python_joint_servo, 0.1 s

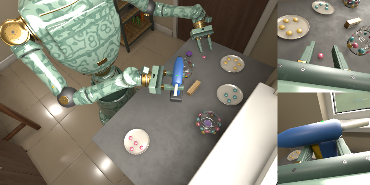R joints 52 3 -69 85 -20 -32 -103, 564 175 1036, 73 68 0, 68 -73 1, 50. L joints -12 33 36 91 109 -73 134, 411 505 862, 77 -36 -52, -42 -91 0, 44. Torso joints 343. Base. Camera 845 -118 1625, -50 19 -84, 57 80 -16
right.servo_j([0.904, 0.047, -1.196, 1.485, -0.358, -0.563, -1.795])
right.gripper.move(0.050)
left.servo_j([-0.206, 0.583, 0.621, 1.589, 1.906, -1.267, 2.345])
left.gripper.move(0.044)
torso.move(0.343)
base.move(0.000, 0.000, 0.000)

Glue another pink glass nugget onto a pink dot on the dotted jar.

right.servo_j([0.904, 0.048, -1.196, 1.487, -0.357, -0.564, -1.795])
right.gripper.move(0.049)
left.servo_j([-0.204, 0.706, 0.552, 1.572, 1.918, -1.347, 2.411])
